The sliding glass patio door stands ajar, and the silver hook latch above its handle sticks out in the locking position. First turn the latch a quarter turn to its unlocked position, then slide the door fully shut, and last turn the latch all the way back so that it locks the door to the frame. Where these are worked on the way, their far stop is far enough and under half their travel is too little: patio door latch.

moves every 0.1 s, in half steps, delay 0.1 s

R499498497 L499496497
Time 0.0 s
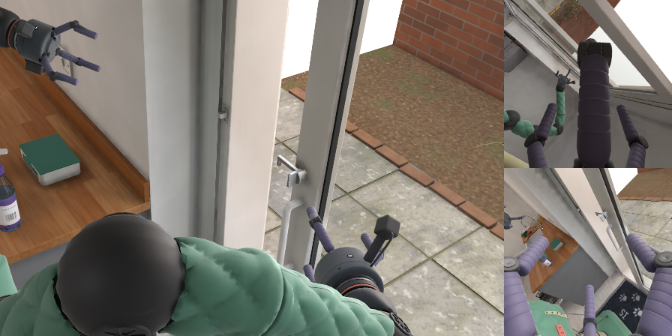C537 R539653417490524597599497511102e479588332 L426645529594520474532468589102e368588469

L510502495502498505500
L527508491503494514500
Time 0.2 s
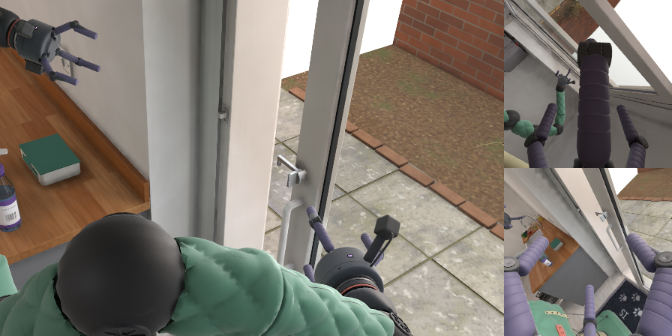C537 R539654417490524597599497511102e479588332 L426645529594520474532468589102e368588469

L550520486506488524500
L569528485508484531500
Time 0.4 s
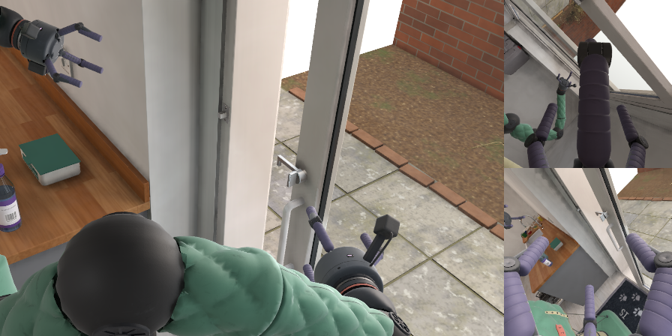C537 R538654417490524597599497511102e479588332 L429646528594525476531468590102e369587468

L580536484510482536500
L586540485512480538500
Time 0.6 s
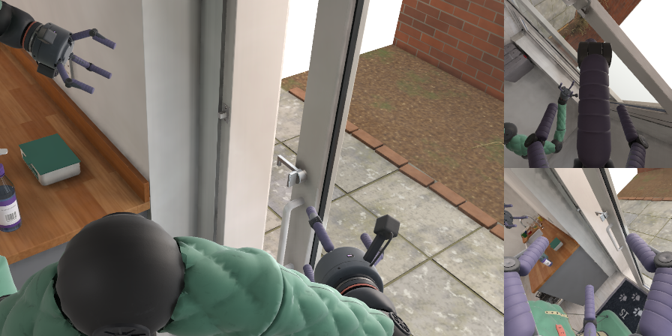C537 R539654417490524597599497511102e479588332 L436649527592534481530469590102e369585464

L586542485514478537500
L586544485515478535500
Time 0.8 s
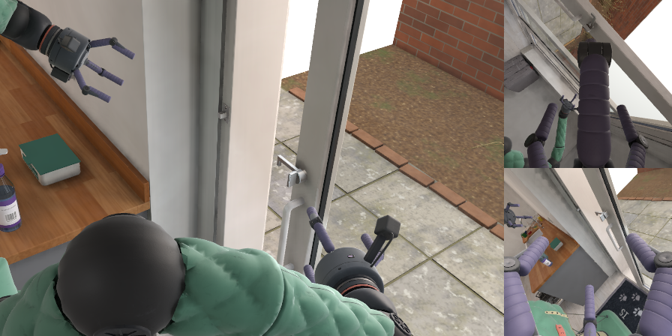C537 R539654417490524597599497511102e479588332 L444653526588546488528469591102e370584460

L589546483518476532500
L592550482519474530500
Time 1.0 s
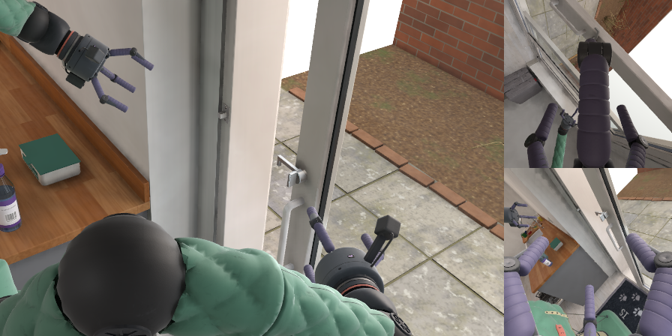C537 R539654417490524597599497511102e479588332 L452657525583555496525468591102e370582457

L596552482522472527500
L597554478524470522500
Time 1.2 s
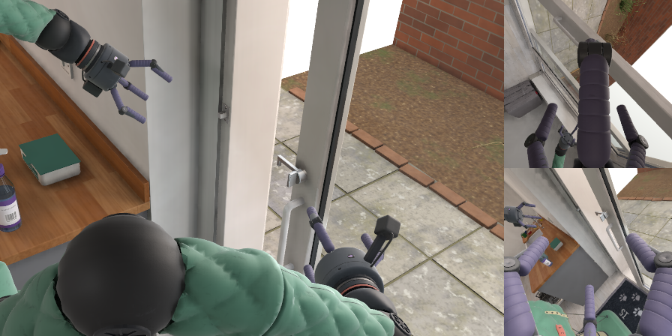C537 R539654417490524597599497511102e479588332 L461662523578563506521464591102e371582455

L597552478527472514500
L592552476527474508500
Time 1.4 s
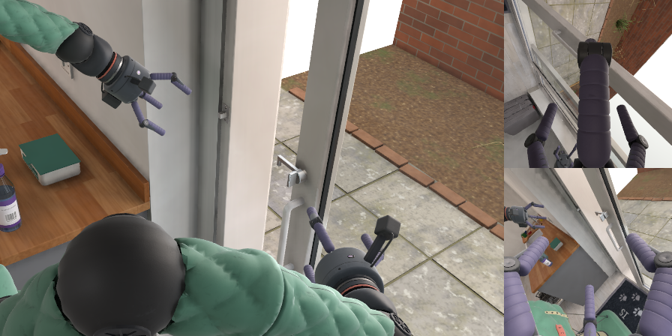C537 R539654417490524597599497511102e479588332 L470667521572567518516459590102e372582456

L580546478526478503500
L560538481522484499500
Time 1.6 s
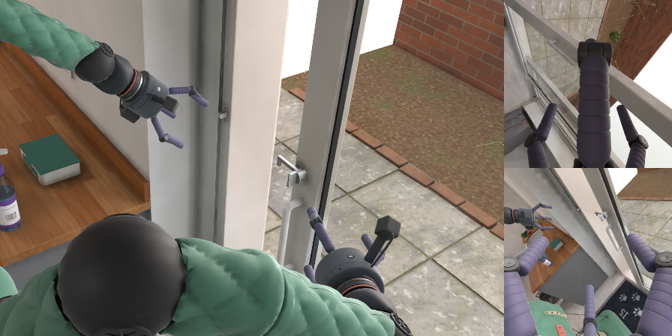C537 R539654417490524597599497511102e479588332 L479672519569566529510452587102e376583459

L543526486518488496500
L534522489515492495500e523546489
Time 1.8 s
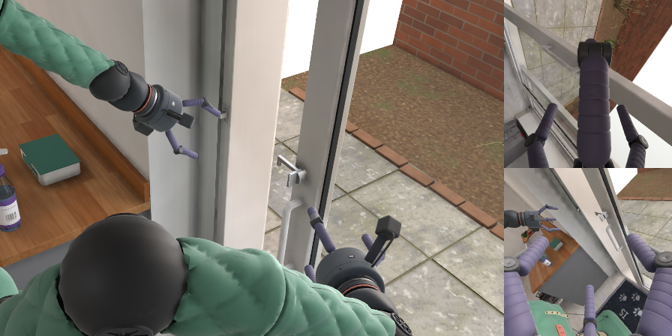C537 R539654417490524597599497511102e479588332 L484676518567564537506446584102e380586460

L532520488513492494500
L534520489511494493500
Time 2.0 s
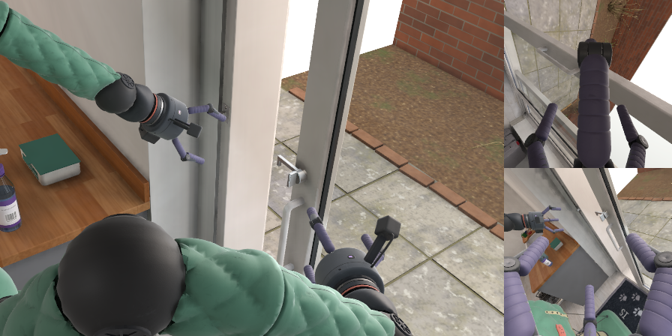C537 R539653417490524597599497511102e479588332 L487678517567561541503442581102e381590458

L543528488514492490500
L560542481523490483500e556560505
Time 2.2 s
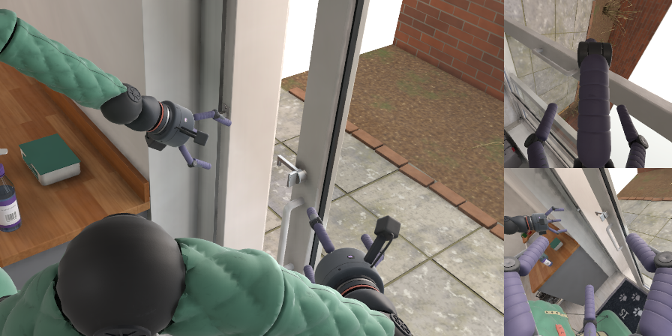C537 R539654417490524597599497511102e479587332 L491680516568559545500439580102e384593458

R496496499 L571550475528490476500e572570511
L577554470529494468500e585578518
